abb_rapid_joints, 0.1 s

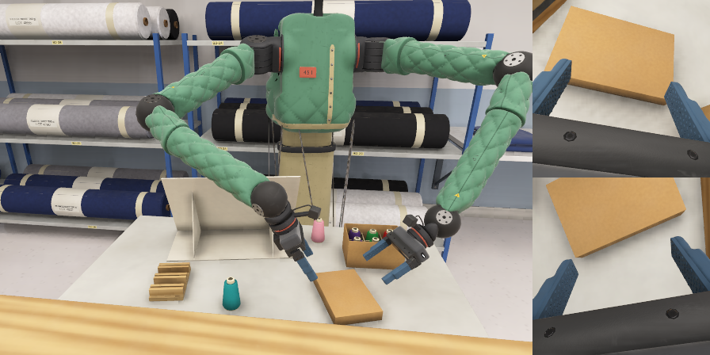R joints 70 39 -92 87 -82 52 -49, 837 -109 117, 1 51 -86, 100 -3 -1, 96. L joints 90 32 -136 88 24 22 -128, 817 75 90, 15 -81 -57, -98 -18 0, 97. Torso joints 849. Base. Camera 1626 -237 653, -93 2 -36, 2 100 0
T_ROB_R: MoveAbsJ [69.8,39.3,-91.6,87.0,-82.4,52.4,-48.7], vmax, fine, tool0;
T_ROB_R: g_MoveTo 96.2;
T_ROB_L: MoveAbsJ [90.1,32.4,-135.6,88.0,24.2,21.6,-128.5], vmax, fine, tool0;
T_ROB_L: g_MoveTo 96.6;
Set_torso [849.0];
Set_base [0.0,0.0,0.0];

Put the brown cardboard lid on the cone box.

T_ROB_R: MoveAbsJ [69.2,35.4,-92.7,81.9,-82.2,55.4,-56.5], vmax, fine, tool0;
T_ROB_L: MoveAbsJ [86.9,31.8,-133.3,84.8,18.8,23.0,-125.4], vmax, fine, tool0;
Set_base [0.1,0.0,0.0];
